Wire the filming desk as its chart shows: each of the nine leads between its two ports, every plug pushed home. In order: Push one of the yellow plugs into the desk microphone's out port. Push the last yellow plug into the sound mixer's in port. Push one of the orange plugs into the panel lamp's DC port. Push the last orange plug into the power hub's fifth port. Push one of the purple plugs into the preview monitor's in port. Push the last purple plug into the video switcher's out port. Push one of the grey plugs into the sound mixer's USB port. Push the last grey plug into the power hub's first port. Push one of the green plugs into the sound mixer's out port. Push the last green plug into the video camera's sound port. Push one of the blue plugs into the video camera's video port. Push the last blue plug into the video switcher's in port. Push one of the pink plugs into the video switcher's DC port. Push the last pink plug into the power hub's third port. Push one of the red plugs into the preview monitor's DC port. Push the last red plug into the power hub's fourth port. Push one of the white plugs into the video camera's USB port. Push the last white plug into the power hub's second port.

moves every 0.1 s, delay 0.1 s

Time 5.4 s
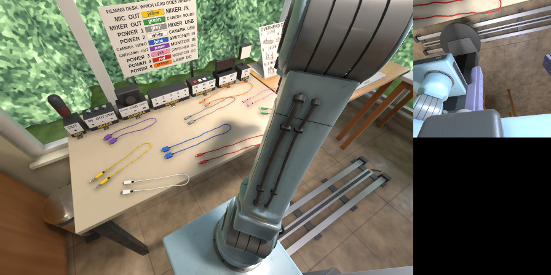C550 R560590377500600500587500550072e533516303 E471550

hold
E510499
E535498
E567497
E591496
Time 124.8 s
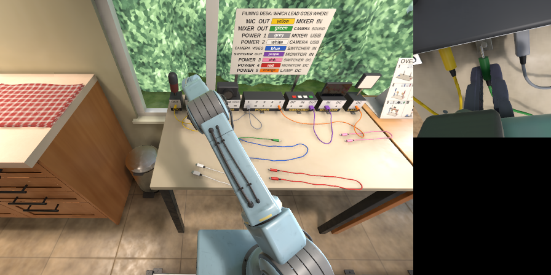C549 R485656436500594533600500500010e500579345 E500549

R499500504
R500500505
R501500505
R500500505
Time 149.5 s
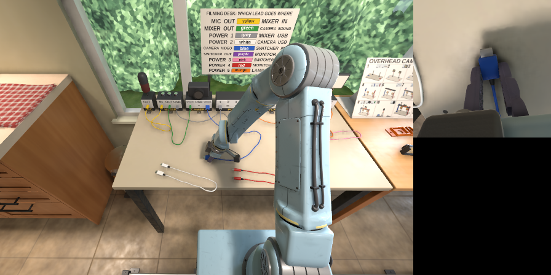C549 R501664362467594504511500599020e546544333 E500549

R500482500
R507472505500504498500
R517465512499509496500
R530468522498515495500
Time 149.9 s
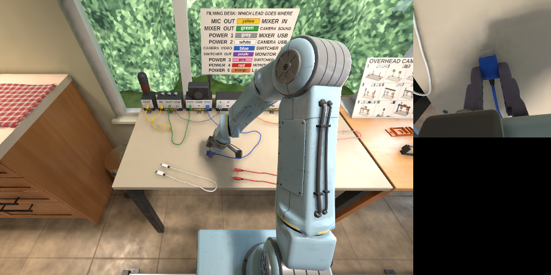C549 R503657363468595505514500599020e545539328 E500549

R543477532498520493500
R549488537497523491500
R550495537496525491500
R551499537496525493500
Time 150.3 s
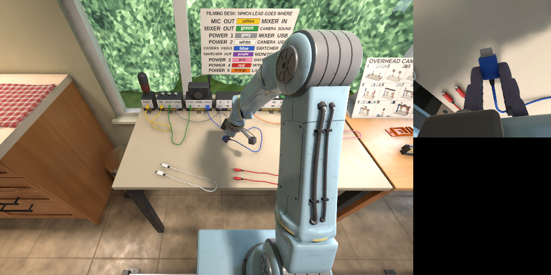C549 R522647378481598509545500589020e542534321 E500549

R552502538497525495500
R551502538499525497500
R550502537500525499500
R551502537502525501500
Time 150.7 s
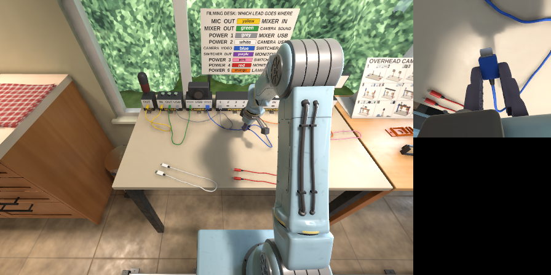C549 R542647392490599510572500569020e543540328 E500549

R550502537504524502500
R551502537506524502500
R550503537508524503500
R549507538509524502500
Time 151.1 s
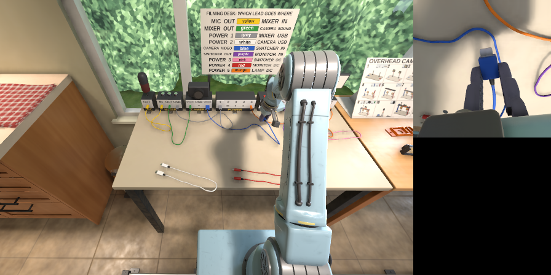C549 R564648409493598518593500537020e551548337 E500549

R548511538509524501500e514529520
R536514539508518501500e509533522
R523515539506511500500e507536523
R510513531503506500500
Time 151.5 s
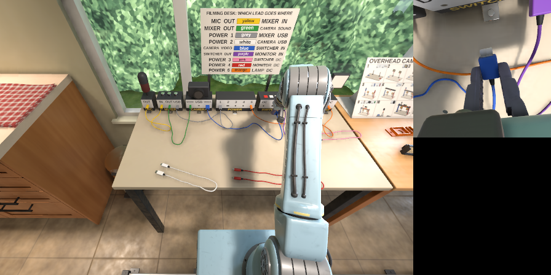C549 R585653428499595532600500503020e558561346 E500549

R503509522
R500504512
R499502505
hold
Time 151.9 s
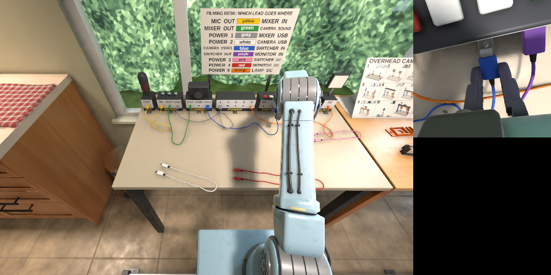C549 R587656436500594533600500499020e559571351 E500549

hold
hold
hold
hold
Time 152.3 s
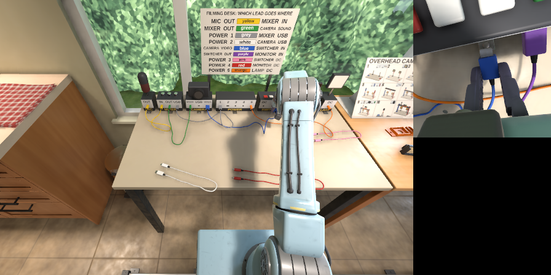C549 R587656436500594533600500499020e559571351 E500549

hold
hold
hold
hold
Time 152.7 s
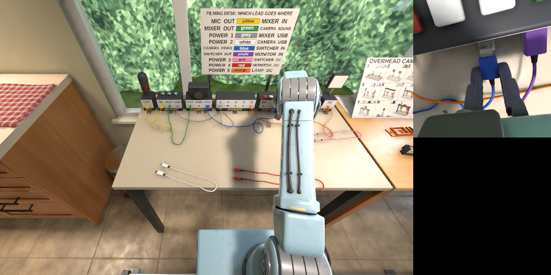C549 R587656436500594533600500500020e559571351 E500549

hold
hold
hold
R500500501
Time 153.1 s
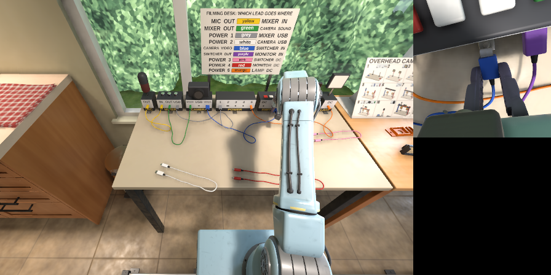C549 R587656436500594533600500500020e559571351 E500549

R499501504
R500501505
R500500505
R500499505
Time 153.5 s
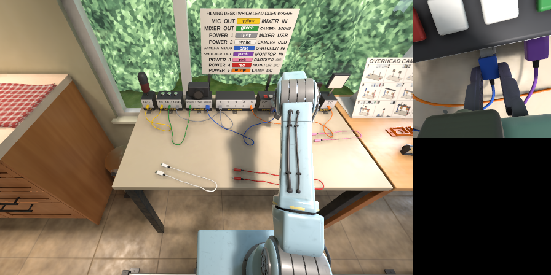C549 R587656438500594533600500500020e559573352 E500549

R500501505
R500501505
R500500505
R500500507
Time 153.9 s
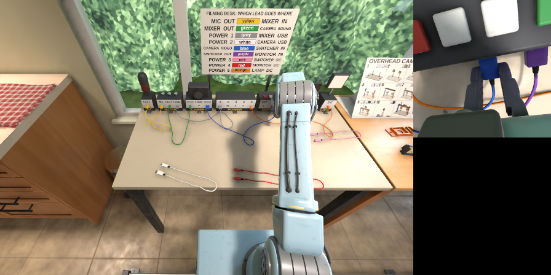C549 R587656440500594533600500499020e560575353 E500549

R500500508501499500500
R500500508
R500500509
R500500507
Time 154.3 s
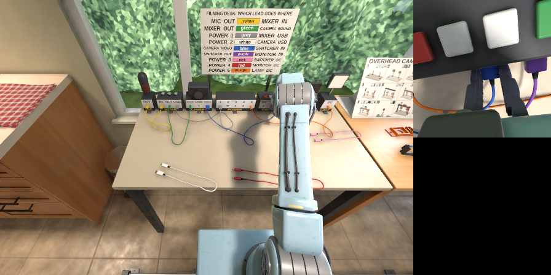C549 R587656442500594533600500500020e560577354 E500549

hold
hold
R500500504
R500500502502499499510
R500500501501500499509
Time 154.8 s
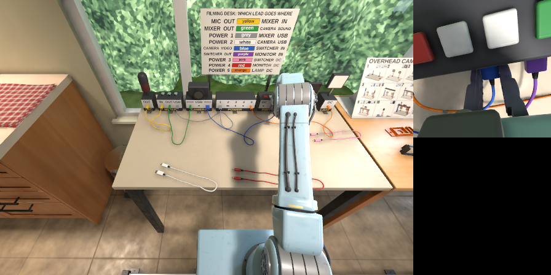C549 R587656441500594533600500500020e560577354 E500549

hold
hold
R500499499
R499492496
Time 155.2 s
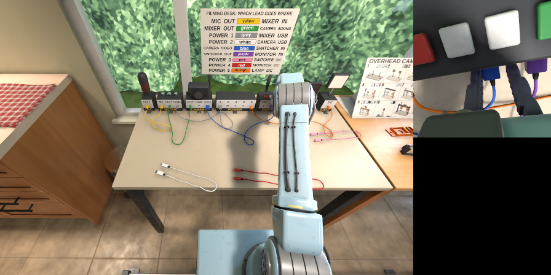C549 R587656442500594533600500500029e560577354 E500549

R498484490
R499476478499502500500
R502474469497507501500
R507482474493518502500
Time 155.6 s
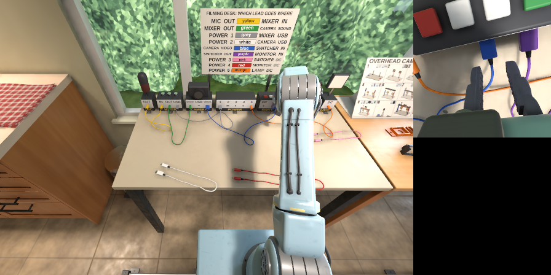C549 R586649435501595533600500497029e558569350 E500549

R509495485489529502497
R510502491488534503500
R511501491488536505500
R512501491489537507500
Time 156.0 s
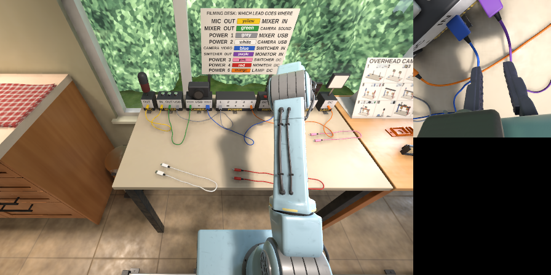C549 R591646428507598516589501455026e553567350 E500549

R512502492491538507500
R513501491494539506500
R513502490496540505500
R513502490498541504497e502509503
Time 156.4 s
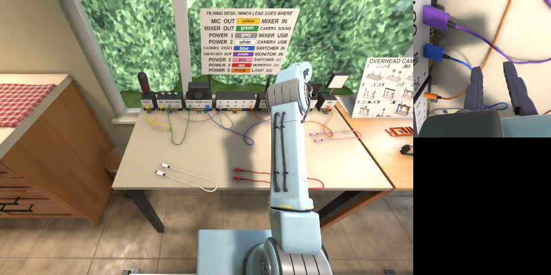C549 R596646424502600502549500413026e555575354 E500549

R514502491500543502500
R514501491500543500500
R514501490500543500500
R514502490500543500500
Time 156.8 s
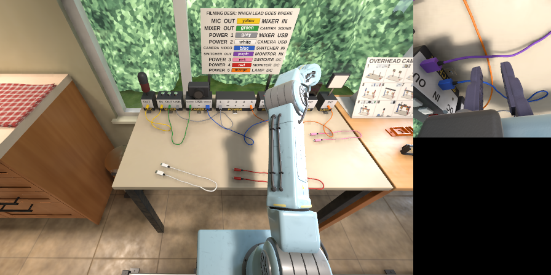C549 R601646420500600500494500400023e555578355 E500549

R514501490500543500500
R514501490500543500500
R514501490500543500500
R514502491500543500500e498510504
